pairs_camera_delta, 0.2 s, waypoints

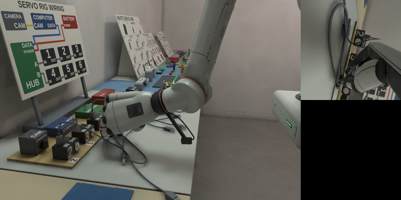R -120 90 806, -44 27 86, -86 13 -49, 0, tips 28 50 178, 30 80 178, 8 53 98, -14 52 85, -30 52 80. Base. Camera 344, 1 -96 -28

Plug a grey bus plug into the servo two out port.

position x=+1 y=+3 z=-10 thumb thumb_x=+1 thumb_y=+3 thumb_z=+0 index index_x=+0 index_y=+1 index_z=+0 middle middle_x=+0 middle_y=+0 middle_z=+0 ring ring_x=+0 ring_y=-1 ring_z=+1 little little_x=+1 little_y=+0 little_z=+0 | base forward=+0 left=+0 turn_left=+0.0
